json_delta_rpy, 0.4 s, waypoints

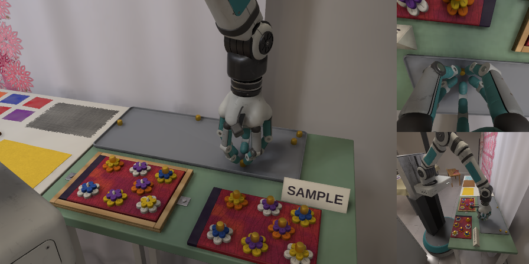R 601 -15 36, 0 0 -100, 47 88 0, 24, tips 0 -20 146, 18 -6 146, 11 16 146, -11 16 146, -18 -6 147. Base. Camera 65 -366 491, 63 56 -53, 65 -76 -3

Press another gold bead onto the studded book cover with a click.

{"arm": {"position": {"x": 0.0, "y": -0.2, "z": -15.5}, "rotation": {"roll": 0.0, "pitch": -0.1, "yaw": 0.0}, "thumb": {"thumb_x": 0.0, "thumb_y": 0.6, "thumb_z": 0.0}, "index": {"index_x": -0.6, "index_y": 0.1, "index_z": -0.1}, "middle": {"middle_x": -0.6, "middle_y": -0.6, "middle_z": 0.2}, "ring": {"ring_x": 0.6, "ring_y": -0.4, "ring_z": 0.1}, "little": {"little_x": 0.2, "little_y": 0.0, "little_z": -0.3}}, "base": {"forward": -0.1, "left": 0.0, "turn_left": 0.0}}
